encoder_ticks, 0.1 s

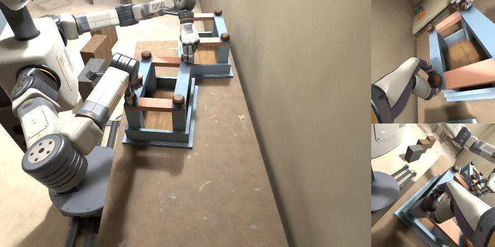R joints 117 72 -102 133 122 -61 -27, 346 -167 218, 0 -1 -100, 9 100 -1, 40, tips 16 20 124, 24 74 125, 6 75 125, -10 41 57, -21 40 52. L joints 84 22 -63 66 103 -86 -48, 612 49 218, 0 0 -100, 6 100 0, 39, tips 15 -21 124, 24 -75 125, 6 -75 125, -10 -41 57, -21 -41 52. Torso joints 549. Camera 380 -898 821, 16 67 -73, 97 -24 -1
3384,2862,888,3567,3432,1352,1742,40,16,20,124,24,74,125,6,75,125,-10,41,57,-21,40,52,3008,2296,1329,2803,3225,1068,1497,39,15,-21,124,24,-75,125,6,-75,125,-10,-41,57,-21,-41,52,549

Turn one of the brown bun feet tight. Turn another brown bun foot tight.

3455,2897,845,3652,3257,1400,2092,25,16,27,123,23,71,125,6,71,124,-11,42,57,-21,40,51,3038,2203,1331,2625,3270,909,1215,24,15,-31,122,23,-69,124,6,-67,123,-10,-41,57,-21,-41,51,549
